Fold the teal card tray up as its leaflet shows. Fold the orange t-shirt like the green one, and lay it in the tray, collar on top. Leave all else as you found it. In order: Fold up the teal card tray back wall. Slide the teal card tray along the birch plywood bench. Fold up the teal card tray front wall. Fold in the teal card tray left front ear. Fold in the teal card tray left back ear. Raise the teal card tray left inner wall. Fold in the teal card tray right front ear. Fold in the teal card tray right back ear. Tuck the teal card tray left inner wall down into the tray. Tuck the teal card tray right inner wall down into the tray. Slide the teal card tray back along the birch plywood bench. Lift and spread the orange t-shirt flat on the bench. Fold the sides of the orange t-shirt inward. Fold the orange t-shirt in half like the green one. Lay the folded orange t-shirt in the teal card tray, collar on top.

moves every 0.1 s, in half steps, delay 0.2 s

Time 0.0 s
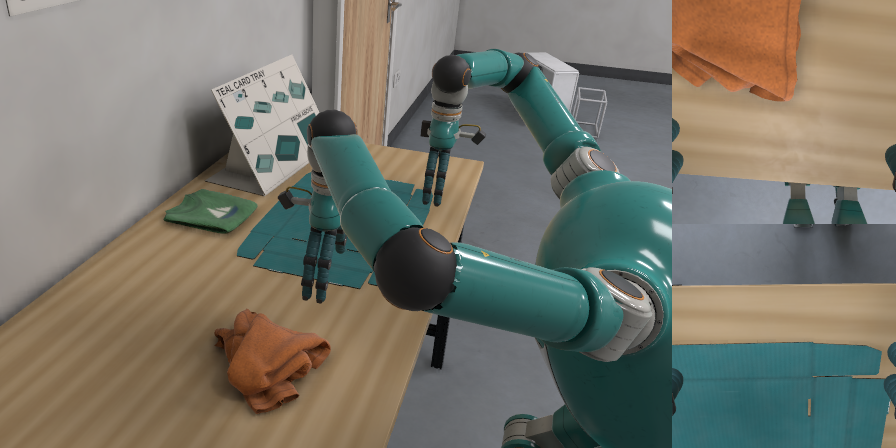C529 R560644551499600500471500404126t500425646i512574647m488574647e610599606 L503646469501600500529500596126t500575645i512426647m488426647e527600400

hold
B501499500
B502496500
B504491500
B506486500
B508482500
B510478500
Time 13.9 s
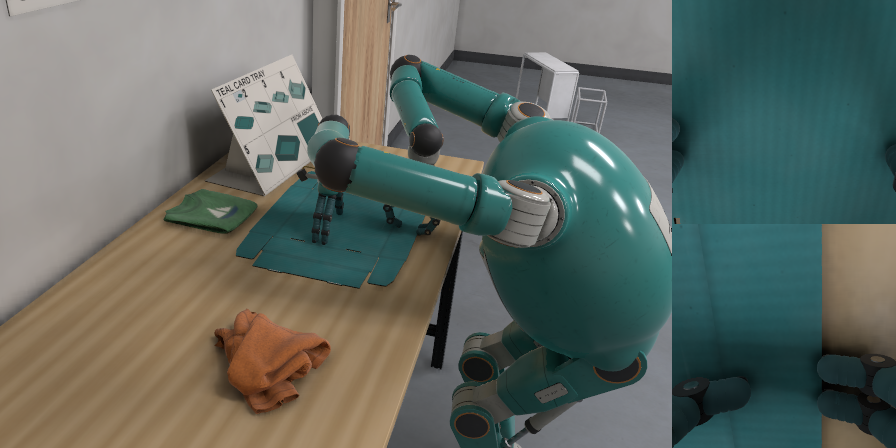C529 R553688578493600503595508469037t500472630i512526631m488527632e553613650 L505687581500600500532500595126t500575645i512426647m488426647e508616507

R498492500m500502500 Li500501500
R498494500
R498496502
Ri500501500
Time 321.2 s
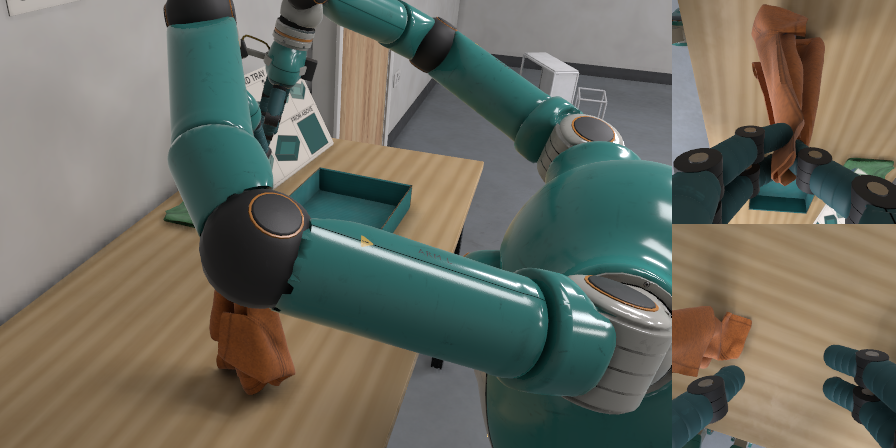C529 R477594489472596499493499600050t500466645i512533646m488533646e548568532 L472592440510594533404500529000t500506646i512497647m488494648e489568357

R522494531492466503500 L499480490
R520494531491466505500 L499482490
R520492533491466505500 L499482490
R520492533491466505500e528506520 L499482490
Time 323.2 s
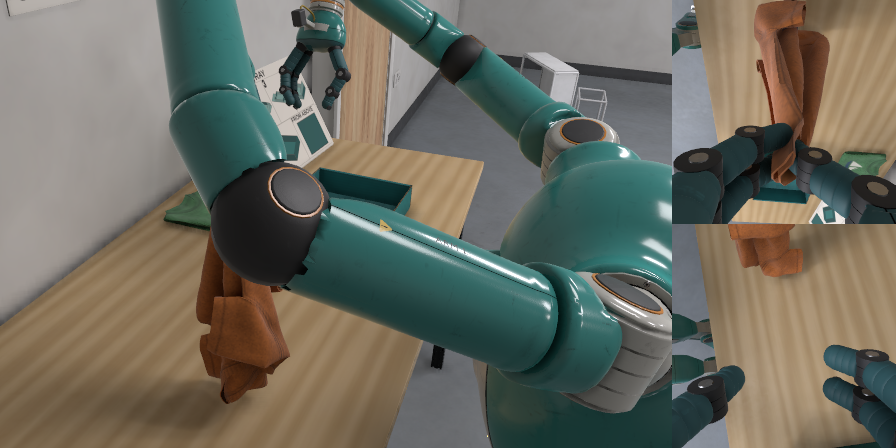C529 R493588512485587452414513550050t500466645i512533646m488533646e565578547 L472578432510594533404500529000t500506646i512497647m488494648e491561355

hold
hold
hold
hold
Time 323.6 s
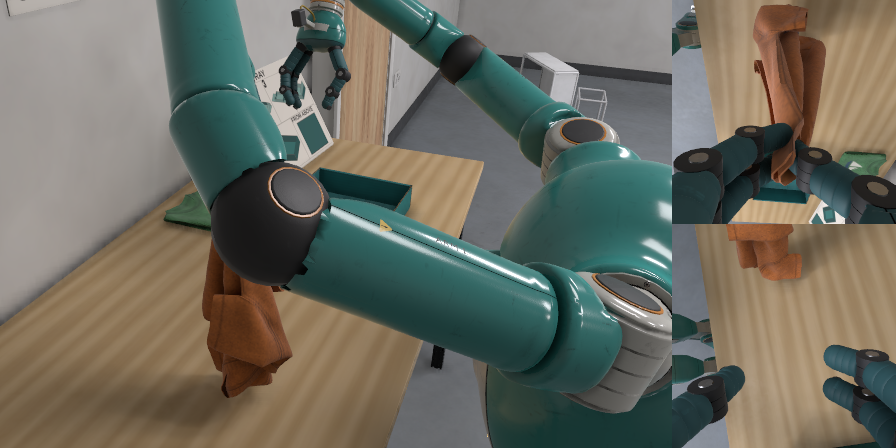C529 R493588512485587452414513550050t500466645i512533646m488533646e565578547 L472578432510594533404500529000t500506646i512497647m488494648e491561355

hold
hold
hold
hold
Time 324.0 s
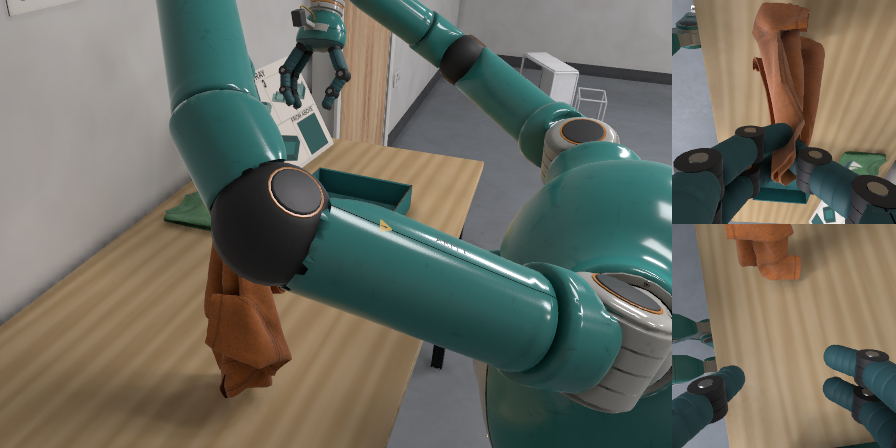C529 R493588512485587452414513550050t500466645i512533646m488533646e565578547 L472578432510594533404500529000t500506646i512497647m488494648e491561355

hold
hold
hold
hold
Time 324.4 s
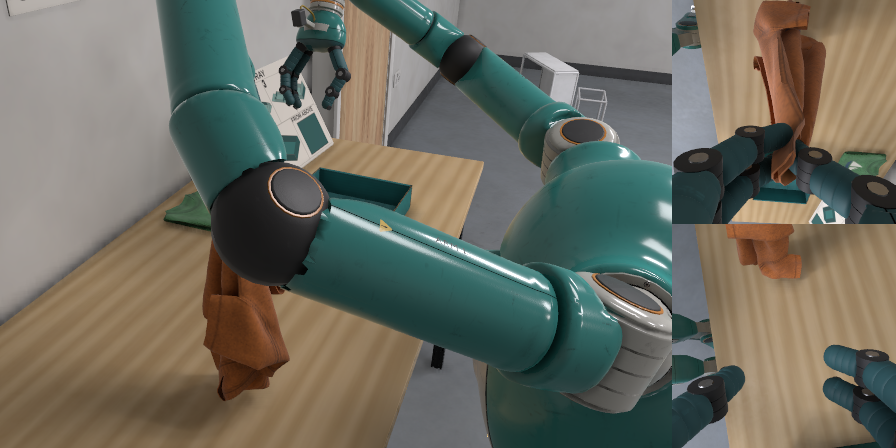C529 R493588512485587452414513550050t500466645i512533646m488533646e565578547 L472578432510594533404500529000t500506646i512497647m488494648e491561355

hold
hold
hold
hold
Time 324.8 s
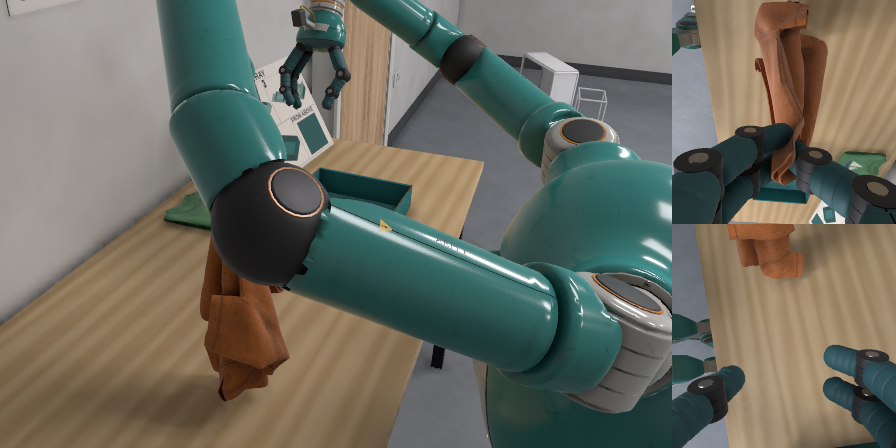C529 R493588512485587452414513550050t500466645i512533646m488533646e565578547 L472578432510594533404500529000t500506646i512497647m488494648e491561355

hold
hold
hold
hold
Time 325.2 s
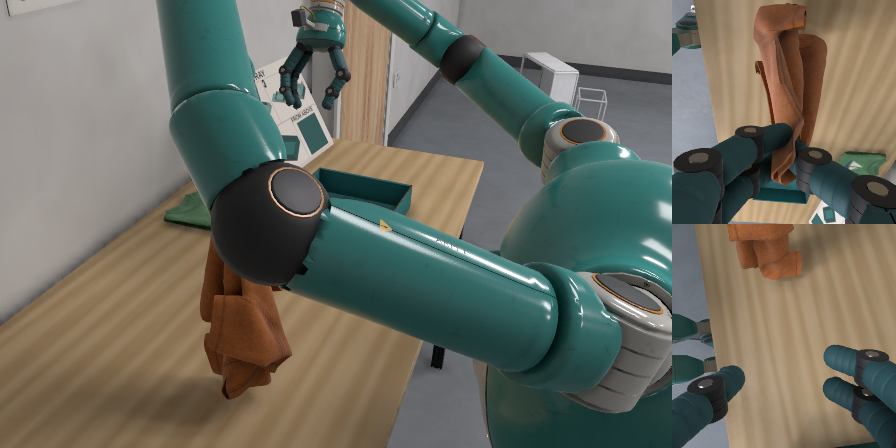C529 R493588512485587452414513550050t500466645i512533646m488533646e565578547 L472578432510594533404500529000t500506646i512497647m488494648e491561355

hold
hold
hold
hold
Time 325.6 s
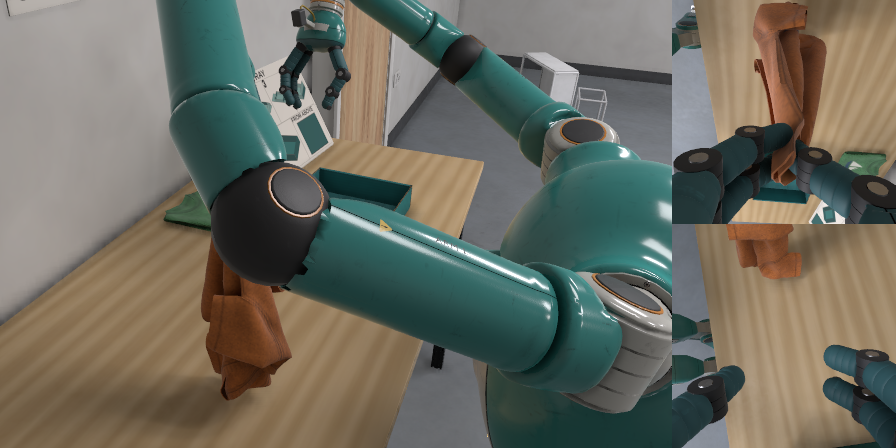C529 R493588512485587452414513550050t500466645i512533646m488533646e565578547 L472578432510594533404500529000t500506646i512497647m488494648e491561355

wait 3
R496510485497500504500 L500500500500494500500
R494520473493502509500m500499500 L500500500500490500500
R494524467492502511500i500499500 L500500502500486500500
R494522467492502511500 L500498502500484500500
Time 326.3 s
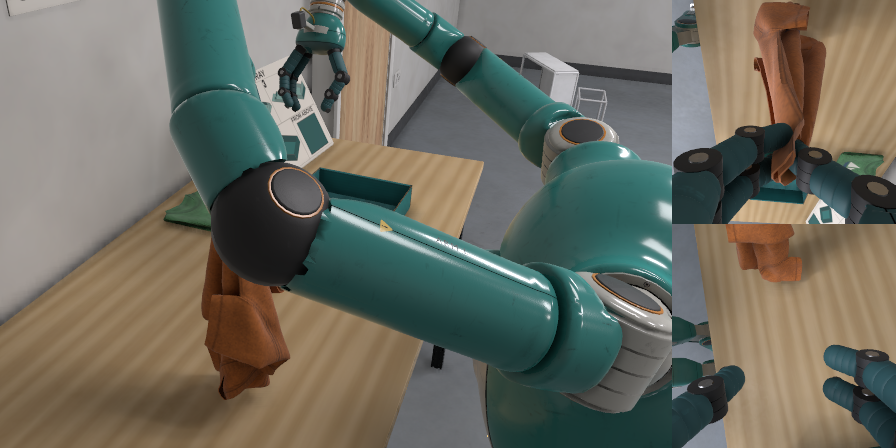C529 R493590510483586451414512550050t500466645i512533646m488533646e566578547 L471578432509594533404500527000t500506646i512497647m488494648e491561355

R492522467490502511500 L500498502500480500500
R492524467490502511500 L500500502500478500500
R492524467492502511500t500501500e521514511 L500500502500476500500
R492524469492502511500 L500498502500474500500
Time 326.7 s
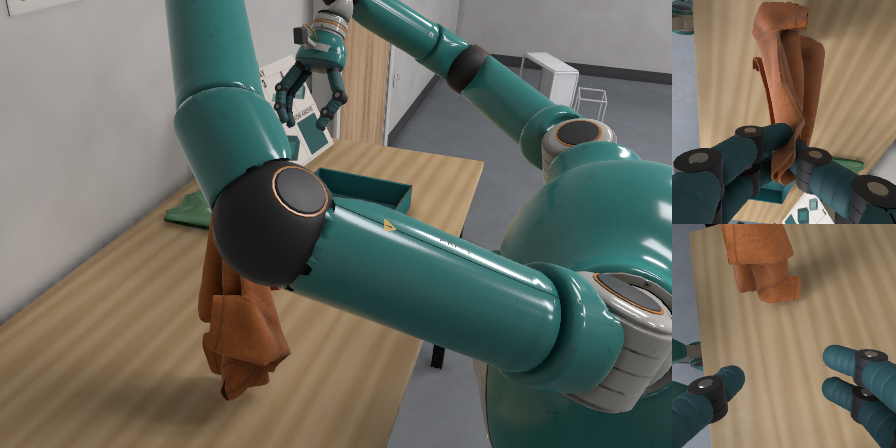C529 R491595503475581446414508551049t500466645i512533646m488532646e569583550 L471578433504594534401500514000t500506646i512497647m488495648e492561354

R494524469490502511500 L501498504500472500500
R494524467490502511500 L501498504502472500500
R492524467492502511500i500499500 L499498504502470500500
R492524467492502511500 L499498504500468500500
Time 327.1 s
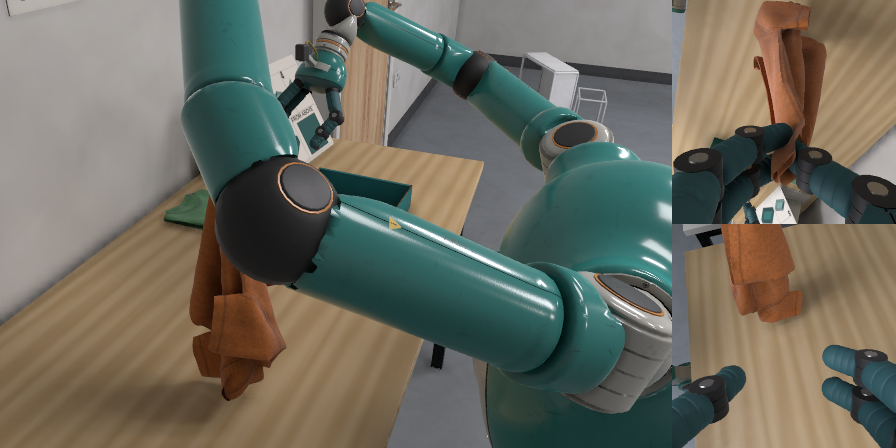C529 R489600496468575442415503552048t500467645i512532646m488532647e572586551 L471578434498594534400500494000t500506646i512497647m488495648e493559352

R492524469490502511500 L499498504500468500500
R494524469490502511500 L501500504500468500500
R492524467492502511500t500504500i500497500m500497500 L499498504500466500500
R492524467492502511500t500500501i500500501m500499500 L499498504500466500500
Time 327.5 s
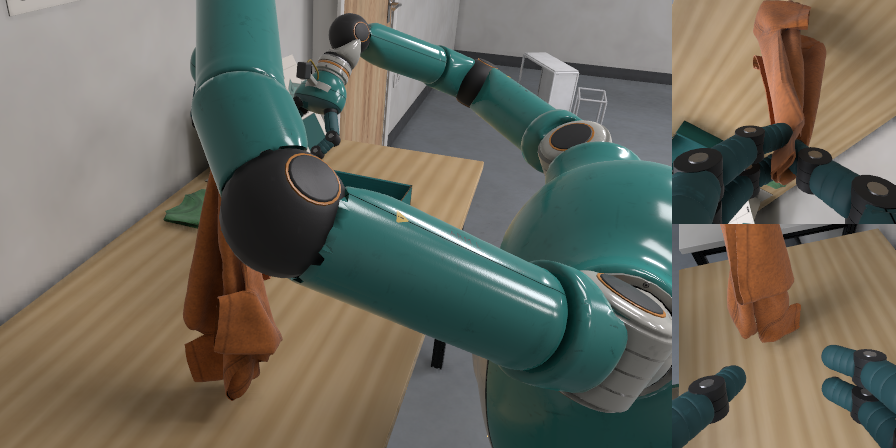C529 R487605488461568438415500553048t500467645i512532646m488532647e574590553 L471577434490594533404500470000t500506646i512497647m488495648e494557352

R492524467492502511500t500500501i500500501 L499500504500468500500
R492524467492504511500t500499500i500501500 L501498504500470500500
R492524467490504511500 L501498504502470502500
R494522469491502509500i500499499 L499500504500470502500e510484503
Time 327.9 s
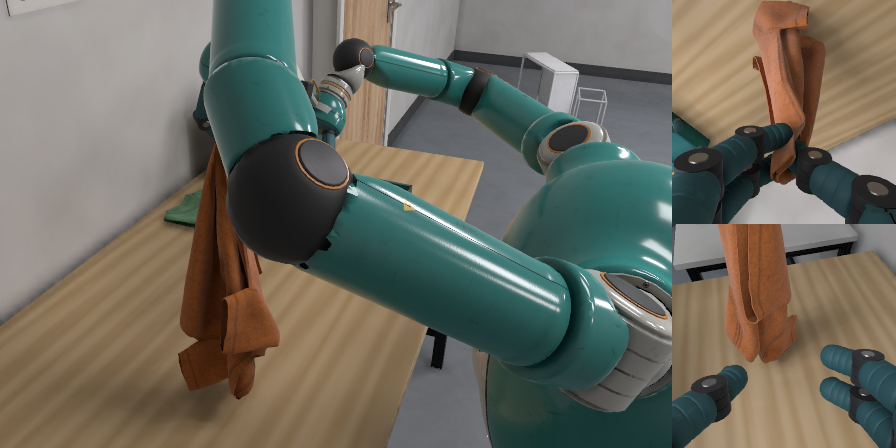C529 R485610481454561435416495555046t500467646i512531647m488531647e575595553 L471577435482594529415500448000t500506646i512497647m488495648e495555352

R491518475495500507500 L499498504500472500500
R488514482497500508500 L499496504500474500500
R488514484495502505500 L500500502500474500500
R488512484495502505500 L500500502500476500500
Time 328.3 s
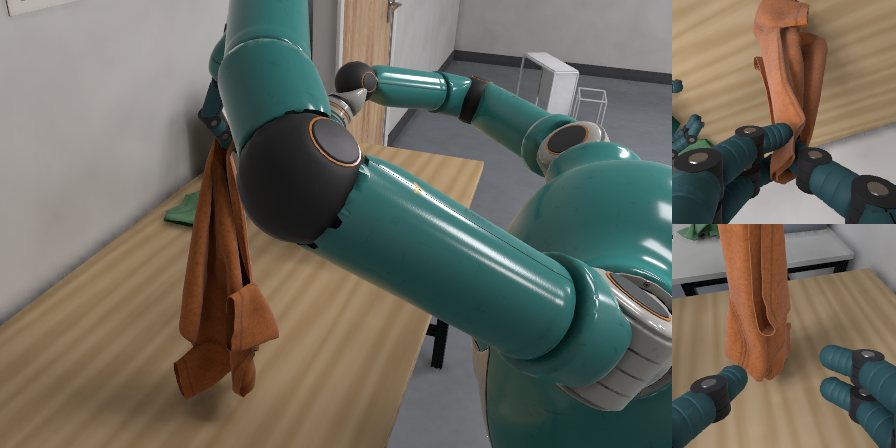C529 R483614475450555433417493556046t500468645i512531646m488531647e575599553 L471577436476594525428499431000t500506646i512497647m488495648e497551354

R488512484 L500500502502480500500
R488512486497500504500 L500498502502482500500
R488512486495502505500 L500498502500486500500
R490512487495502505500 L499498504500488500500
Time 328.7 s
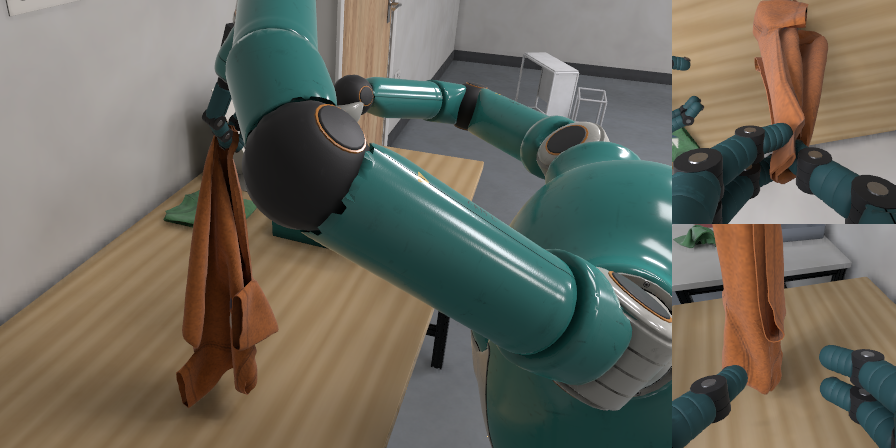C529 R481616471447551432418491557046t500468645i512530646m488531647e573602552 L470577436472594521441500419000t500506646i512497647m488495648e498550356

R495506491 L500500502500492500500
R499502496
hold
hold
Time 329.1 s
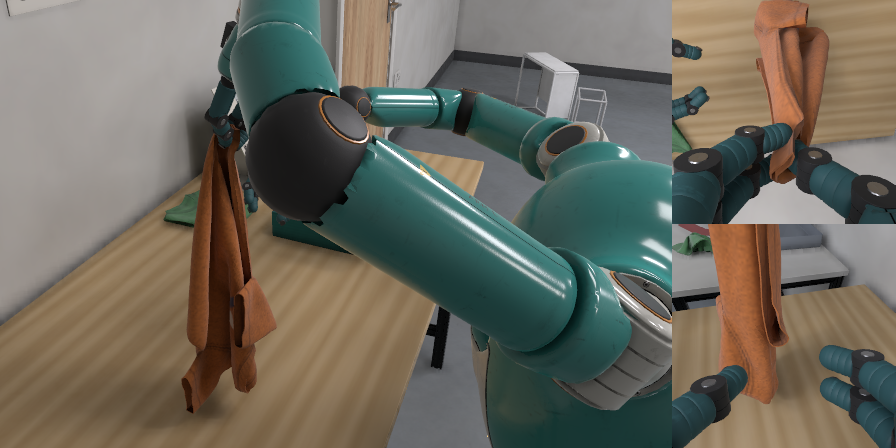C529 R479618469445548431419490558046t500468645i512530646m488531647e571604552 L470577437470594518447500415000t500506646i512497647m488495648e498549357

hold
hold
hold
hold
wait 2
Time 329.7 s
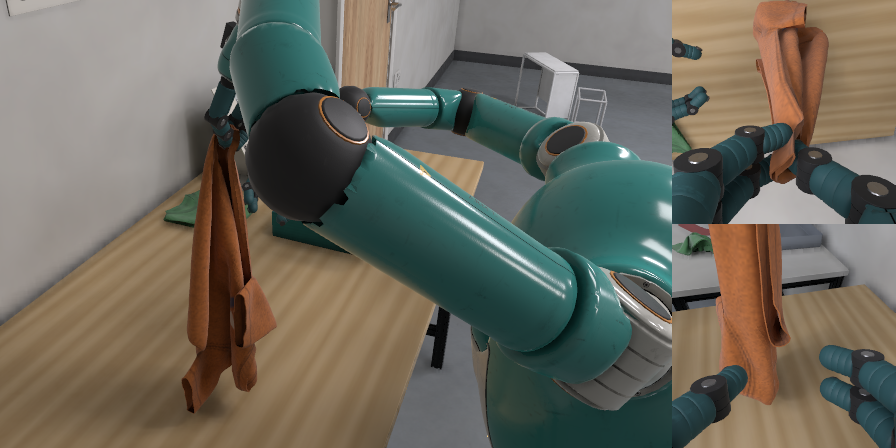C529 R479618469445548431419490558046t500468645i512530646m488531647e571604552 L470577437470594518447500415000t500506646i512497647m488495648e498549357

hold
hold
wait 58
R491504493497490504500
R484510484495482507500t500507499i500495499m500495499
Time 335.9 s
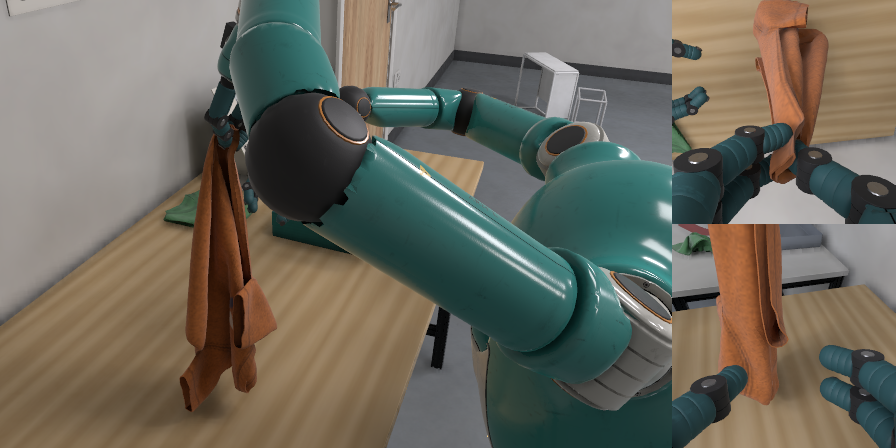C529 R479618469445548431419490558046t500468645i512530646m488531647e571604552 L470577437470594518447500415000t500506646i512497647m488495648e498549357

R481514479493478507500t500503500i500497500m500497500
R481510479493478507500t500506499i500496500m500495500 L500500500
R481510479495478507500t500515496i500488498m500488498e467532475
R480512481495478507500t500504500i500496500m500496500e467530473
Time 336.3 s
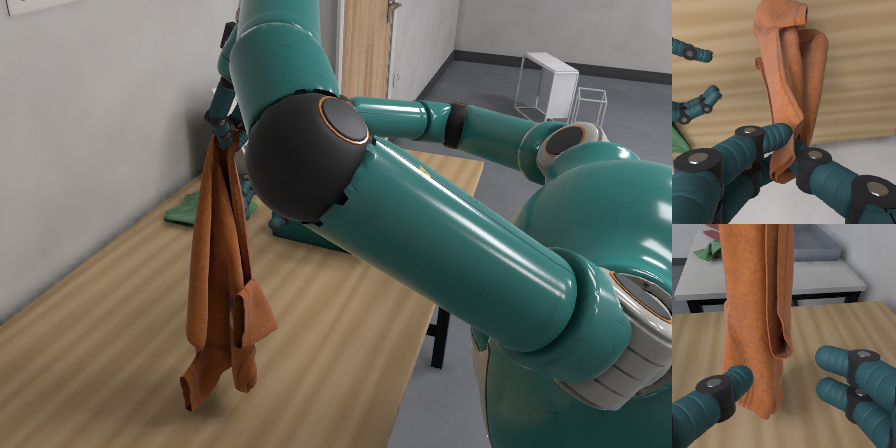C529 R476620466453543423413489547039t500472645i512528646m488528646e567611549 L470577437470594518447500415000t500506646i512497647m488495648e498549357

R480512481493478507500t500502502i500497501m500497501e465532471
R481514479493480505500t500501501i500498500m500497500
R482514471497488504500t500499501i500500501m500500501
R485514464500496502500
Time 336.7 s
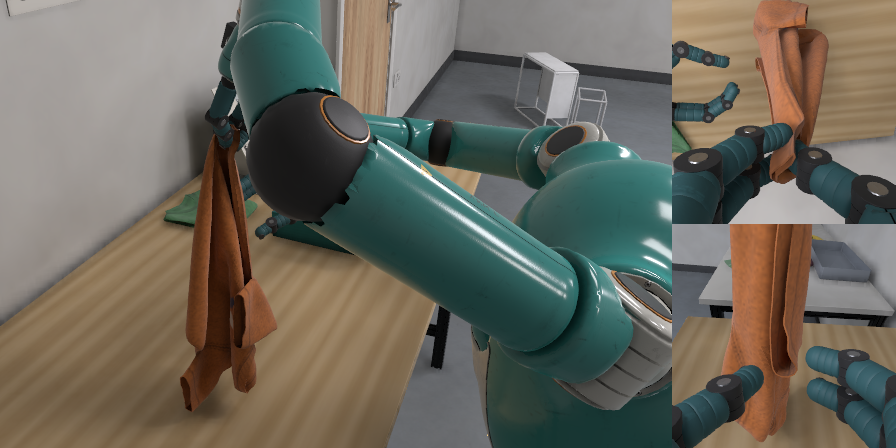C529 R472623461464537414407486533027t500478645i512522646m488522646e559618543 L470577437470594518447500415000t500506646i512497647m488495648e498549357

R487516460
R485516460
R485516462
R487516464
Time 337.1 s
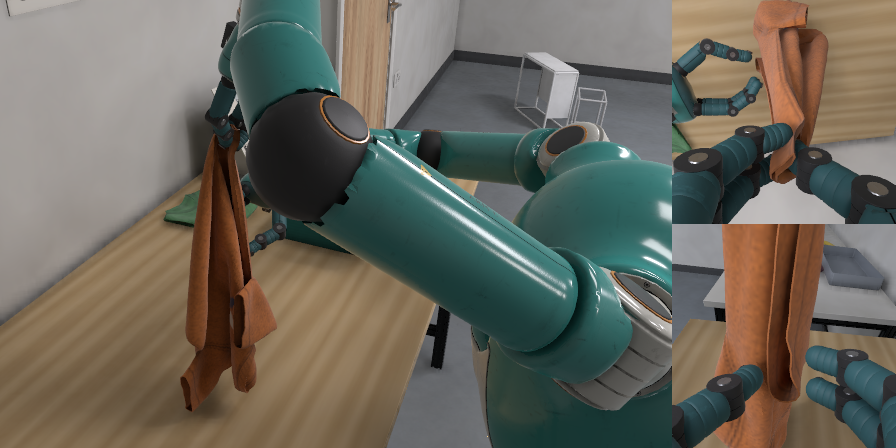C529 R468626453467536413406485529027t500478645i512522647m488522647e553621538 L470576437470594518447500415000t500506646i512497647m488495648e498549357

R491508477
hold
R500500500
Rt500504500i500496500m500495500
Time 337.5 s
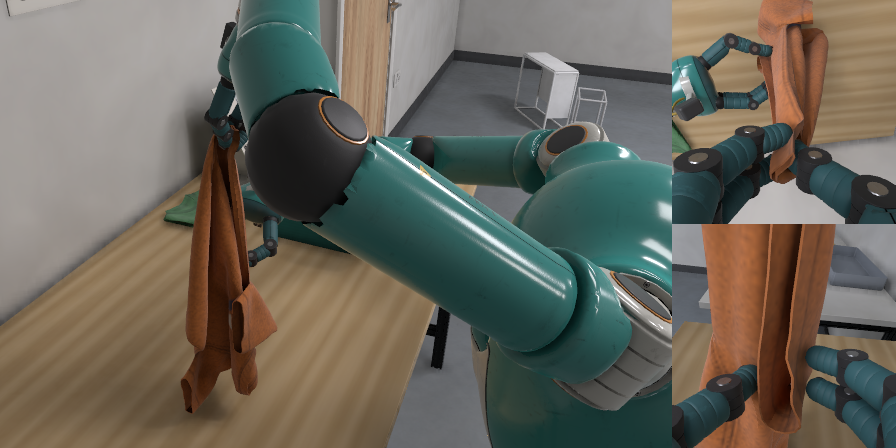C529 R466628447467536413406485530027t500478645i512522647m488522647e549623534 L470577437470594518447500415000t500506646i512497647m488495648e498549357

Ri500495500m500494500
Rt500505500i500495500
Rt500505500i500495500m500494500
Rt500505500i500495500m500494500
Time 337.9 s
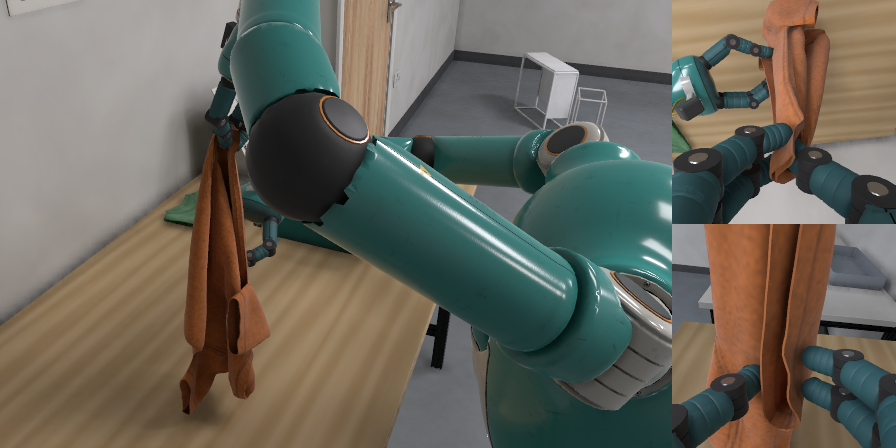C529 R466629447467536413406485530020t500481645i512519647m488518647e549623534 L470577437470594518447500415000t500506646i512497647m488495648e498549357

Rt500505500i500495500m500494500
Rt500505500i500495500m500494500
Rt500505500i500495500m500494500
Rt500505500i500495500m500494500
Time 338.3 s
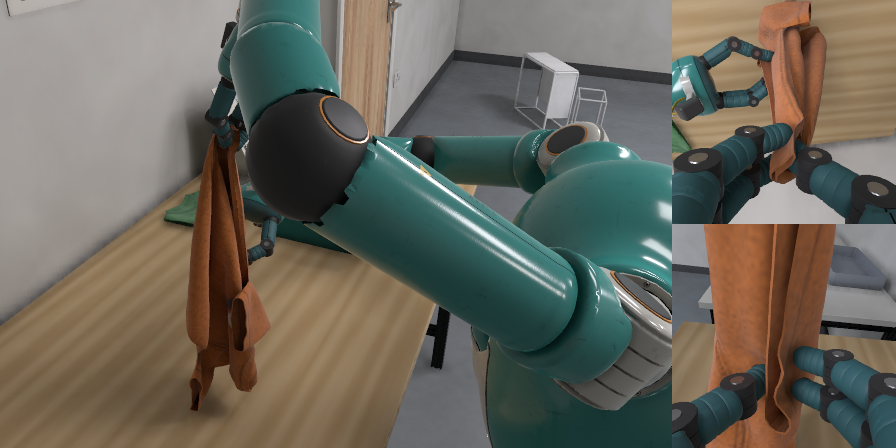C529 R466628447467536413406485530009t500486645i512513647m488512647e549623534 L470577437470594518447500415000t500506646i512497647m488495648e498549357

Rt500505500i500494499m500494499
Rt500505500i500494499m500493499
Rt500505500i500494500m500494499
Rt500506499
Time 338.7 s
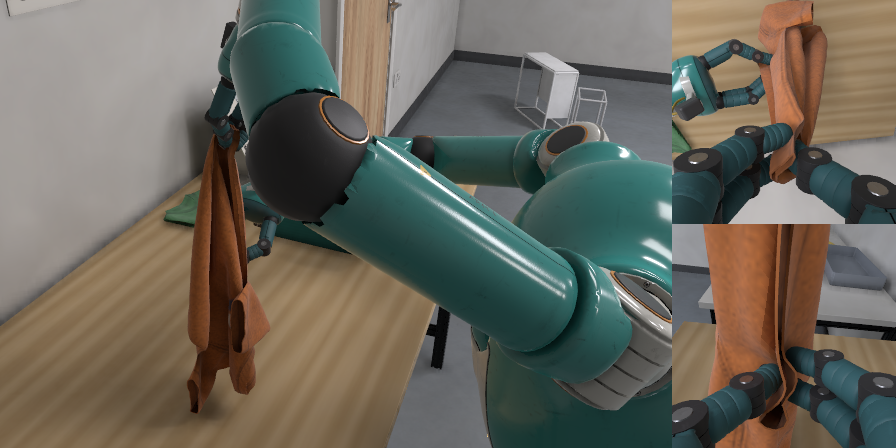C529 R466628447467536413406485530000t500491646i512508647m488506647e549623534 L470577437470594518447500415000t500506646i512497647m488495648e498549357

Rt500502499i500494500
Rt500509496i500493497m500492497
Rt500521489i500484492m500483492
Rt500532480i500476486m500475486
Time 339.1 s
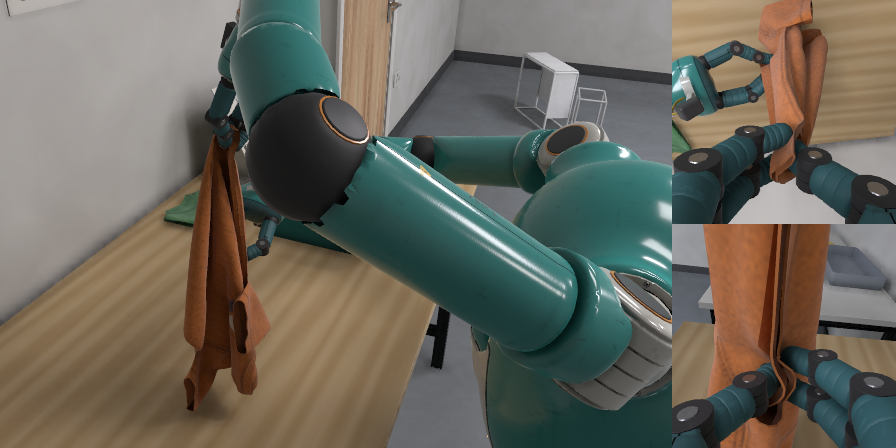C529 R466628447467536413406485530000t500491647i512506648m488505648e549623534 L470577437470594518447500415000t500506646i512497647m488495648e498549357

Rt500534477i500474484m500473483
hold
Rm500474484
hold
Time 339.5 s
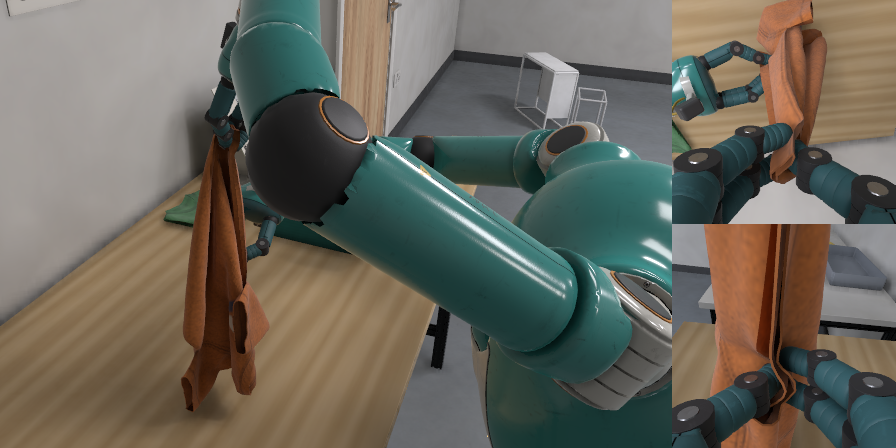C529 R466628447467536413406485530000t500493646i512505647m488503647e549623534 L470577437470594518447500415000t500506646i512497647m488495648e498549357

hold
hold
hold
hold
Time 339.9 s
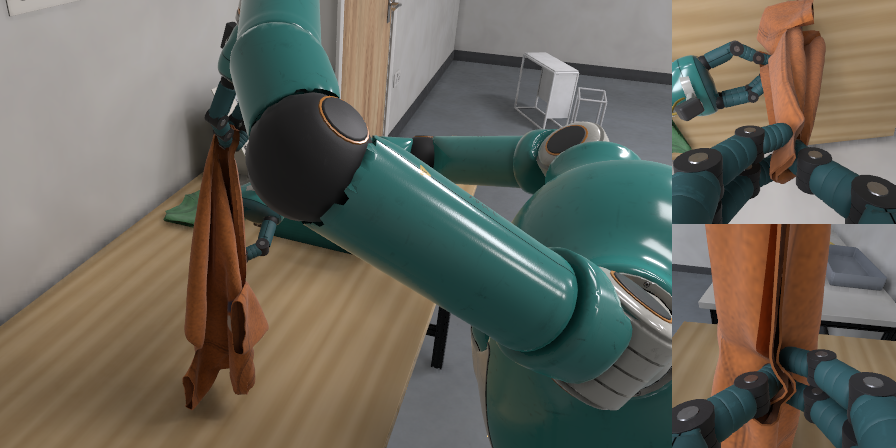C529 R466628447467536413406485530000t500493646i512505647m488503647e549623534 L470577437470594518447500415000t500506646i512497647m488495648e498549357

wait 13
R503498510504500499500 L498500500498506500500
R503496523509500495500 L496500499498512500500
R504492531511500495500 L496500499498516500500
R506492533513502494500 L494500499498518498500
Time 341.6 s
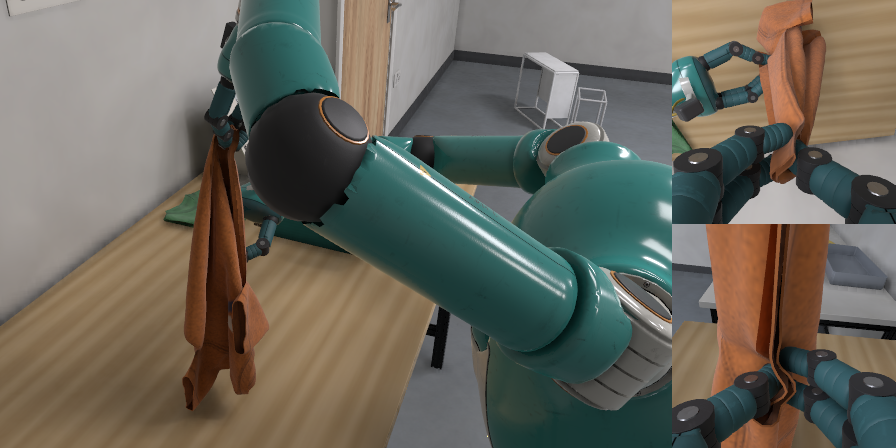C529 R466628448467537413406485529000t500493646i512505647m488503647e549622534 L470577437471594518445499416000t500506646i512497647m488495648e498549357

R507488535515502494500 L494500499496520497500
R507486537517502492500 L494502499496522499500
R507484539517502492500 L492502499496524499500
R507482541517500492500e504452513 L490500497496526497500
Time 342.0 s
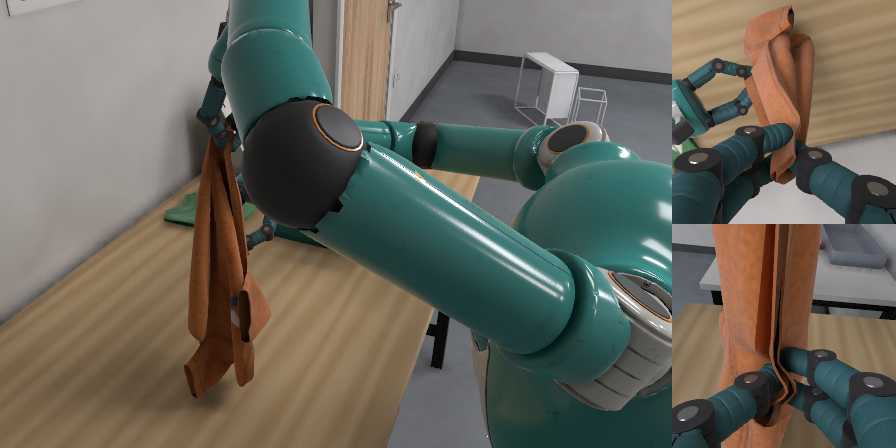C529 R467627455468547418405486529000t500493646i512505647m488502647e551616538 L469577436474595520435499424000t500506646i512497647m488495648e497550357

R508476543519500490500e503448510 L492502497496526497500
R508470543521502491500 L492502499496528499500
R511470542521502491500 L490502499496530499500
R509464541521502491500 L490500499496530499500
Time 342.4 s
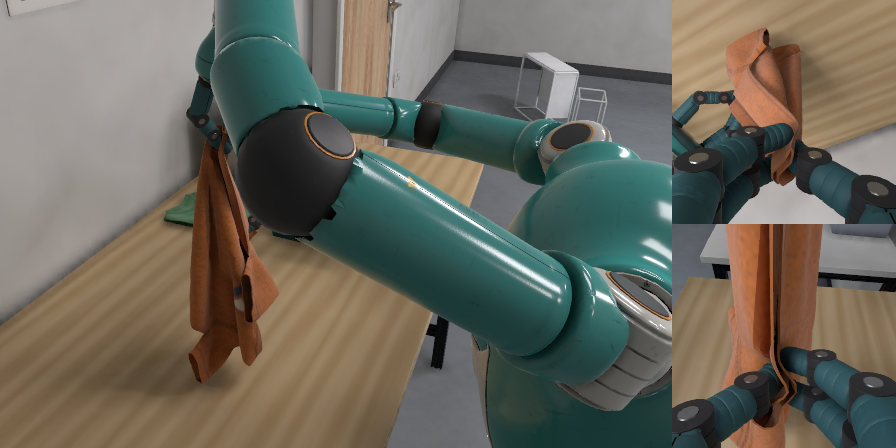C529 R469623464471559425405488528000t500493646i512505647m488502647e552606540 L467577436479595522421497438000t500505646i512498647m488495648e496552357

R509460540524502489500 L490502499496530499500
R509458538524502489500 L490502499494532497500
R507454535524502489500 L490502499494532497500
R508452533522502489500 L490502499496530499500
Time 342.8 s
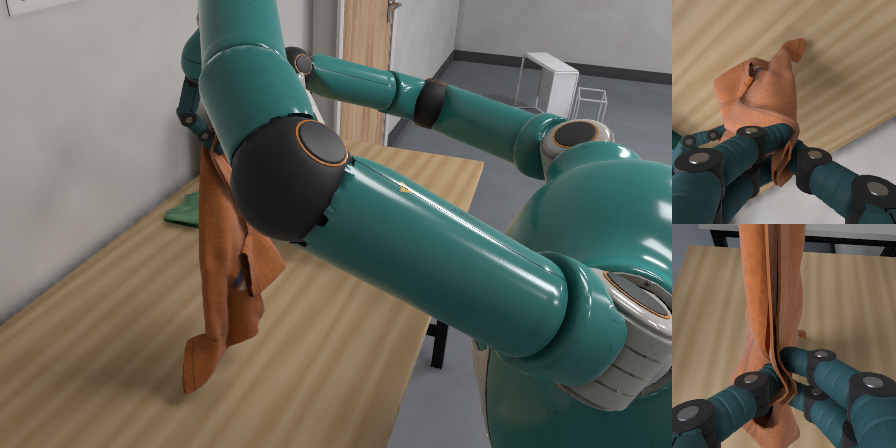C529 R471616473475573436404491528000t500493646i512505647m488502647e551596541 L465578436485596524410496458000t500505646i512498647m488495648e495554358

R506450527521500491500 L490502497496530499500
R507450523523500491500 L490502499496530497500
R506448519523502491500 L490500499496530497500
R504448517521502491500 L490502499496528499500
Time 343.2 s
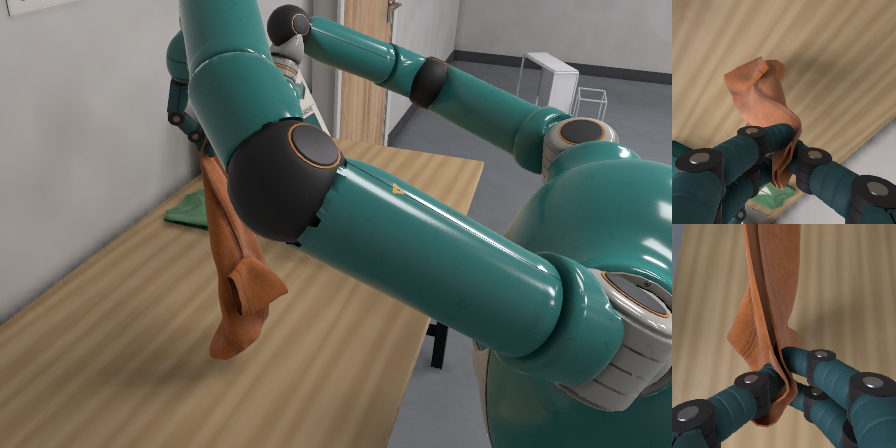C529 R473606481480584450404494528000t500493646i512505647m488502647e549585538 L463578435492597523402497480000t500505646i512499646m488494648e494556361

R504448515519502490500 L492502499496528499500
R503452510519502490500 L492502499496526499500e502494514
R503454506517502492500t500532478e487452464 L492502499496524499500e505486511
R501456504517502492500e489452464 L494500499496522499500e508490515
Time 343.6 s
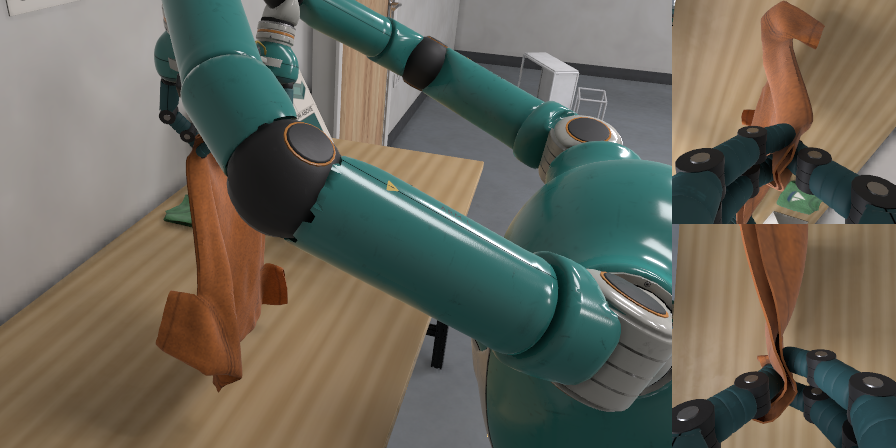C529 R474595485486592464404497528000t500494646i512505647m488502647e545575531 L462578435498598521400498502000t500505646i512499646m488494648e493557365

R502456502515500494500e491452462 L494498499496522499500
R500466500515500494500e493456463 L494504499496520499500
R498468500513502496500e497458465 L494502501498516500500e505492511
R500472498511502495500e496466469 L496500499498514500500
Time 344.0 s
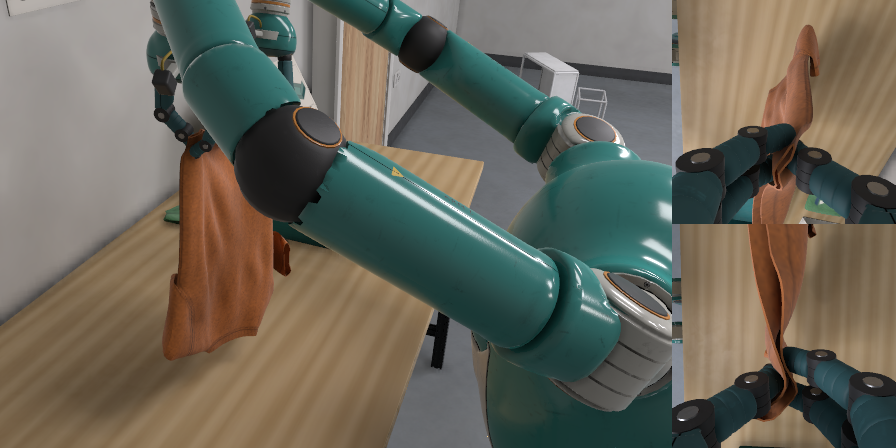C529 R475585487492597476404499529000t500494646i512505647m488501647e542565523 L460579435502598518402499520000t500505646i512499646m488494648e494555368

R500484500
R500494500
hold
hold
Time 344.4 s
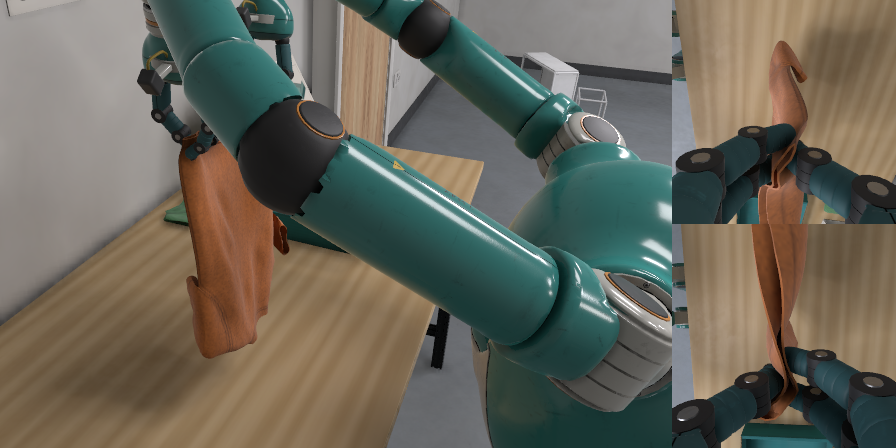C529 R475580486495598483404500530000t500494646i512505647m488501647e541558517 L459579435504599516404500529000t500505646i512499646m488494648e495554370

hold
hold
hold
hold
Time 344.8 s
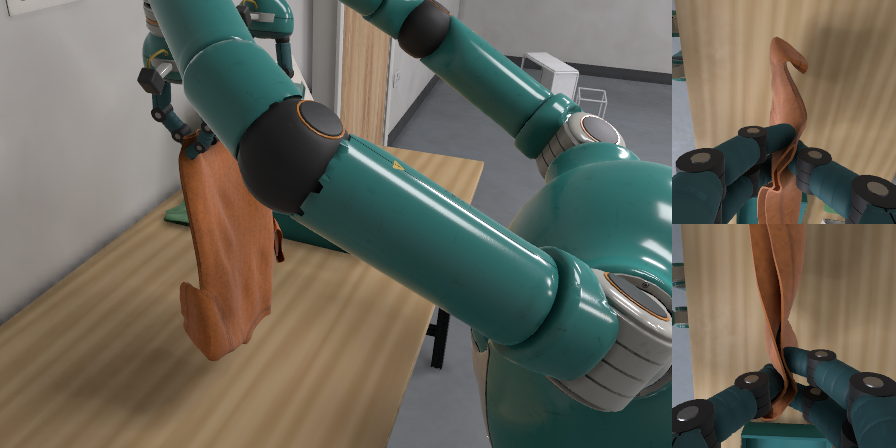C529 R475579487495598483404500530000t500494646i512505647m488501647e541558517 L459579435504599517404499529000t500505646i512499646m488494648e495554370

hold
L500500500500502500500
hold
hold
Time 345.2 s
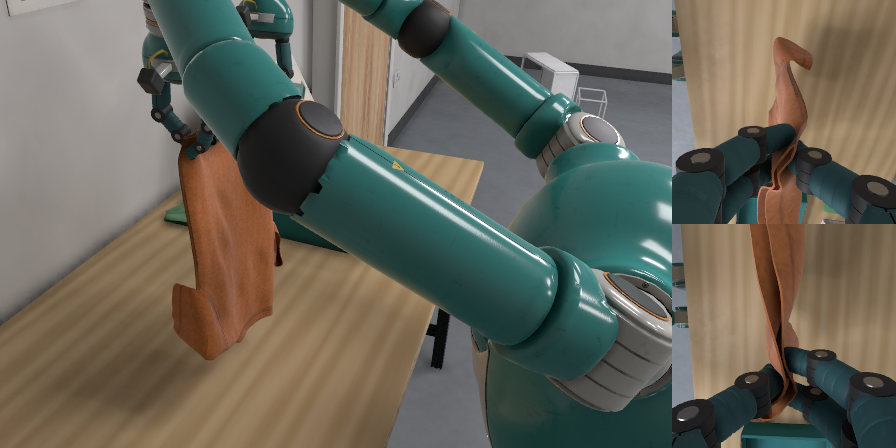C529 R475579487495598483404500530000t500494646i512505647m488501647e541558517 L459579435504599517404499529000t500505646i512499646m488494648e495554370

hold
hold
hold
hold
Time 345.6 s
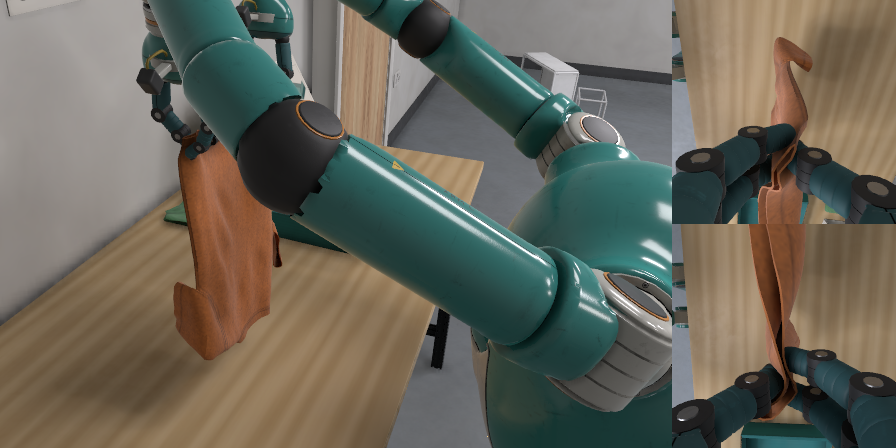C529 R475579487495598483404500530000t500494646i512505647m488501647e541558517 L459579435504599516405499530000t500505646i512499646m488494648e495554370

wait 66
Rt500531479
hold
hold
hold
hold
hold
hold
hold
hold
hold
hold
hold
hold
R504500497 L504498497
R509500493502500502500e511490508 L509498493500500502500
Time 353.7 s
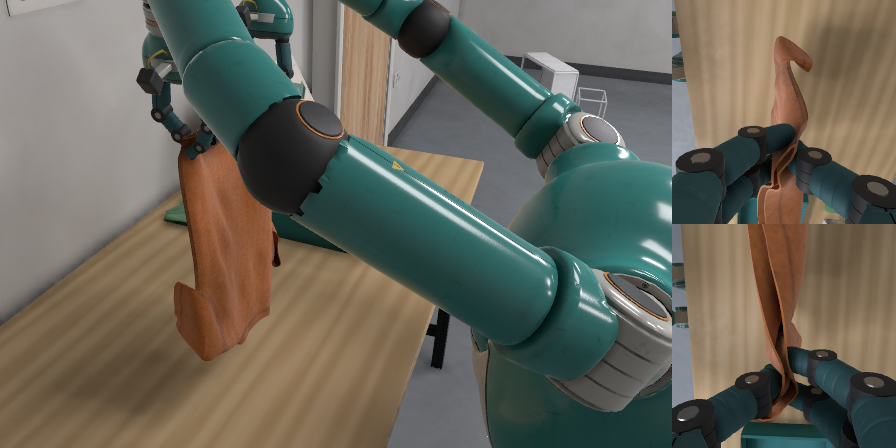C529 R475579487495598483404500530000t500494645i512505647m488502647e541558517 L459579435504599516405499530000t500505646i512499646m488494648e495554370

R518500488503500504500e520484515 L516500488501498504500
R524498483503502506500e525488522 L525500481501498506500
R533500476503502508500e527490526 L534500474501498508500
R540498471505502511500e529494528 L540498469500498512500
